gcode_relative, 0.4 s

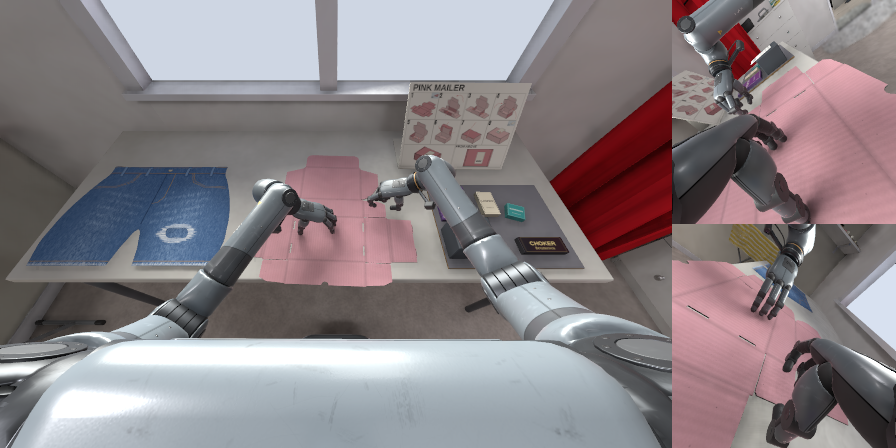R 589 -166 20, 4 12 -99, 22 97 12, 29, tips 17 15 108, 27 78 109, 6 44 75, -13 40 67. L 495 66 17, 1 -2 -100, -15 99 -2, 89, tips 17 7 123, 28 -99 125, 6 -97 124, -17 -99 121. Base. Camera 114 0 667, 53 0 -85, 0 -100 0

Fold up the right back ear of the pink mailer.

T1 G91 G1 X0.1 Y0.5 Z-5.5 A0.0 B0.0 C0.0 S29.0
T2 G91 G1 X0.1 Y0.4 Z-1.4 A0.0 B0.0 C0.0 S88.6
T2 M100 (thumb) -0.2 -1.2 0.6
T2 M100 (middle) 0.0 -1.8 0.7
